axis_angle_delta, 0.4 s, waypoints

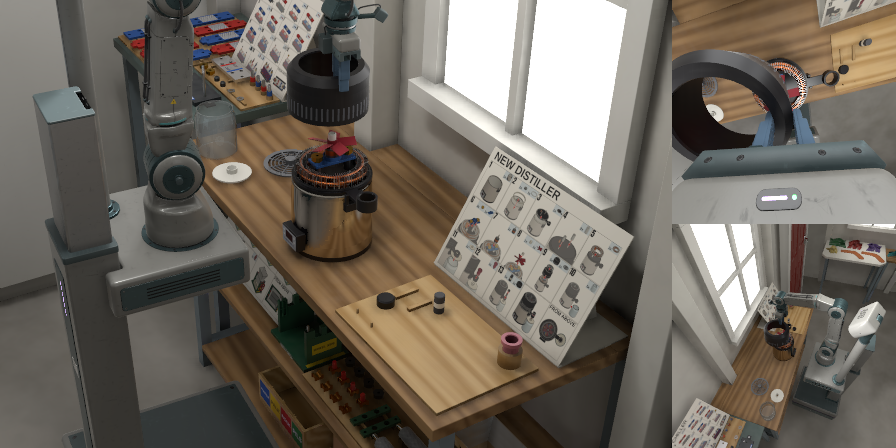R 440 -13 412, 0 -1 -100, -10 -99 1, 25. Base. Camera -460 -1819 1363, 37 75 -55, 90 -44 0

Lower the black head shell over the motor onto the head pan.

position: -1.9 -6.2 -0.6; rotation: 0.50 0.87 -0.04 0.5; gripper: 2.0
base: 0.0 0.0 0.0
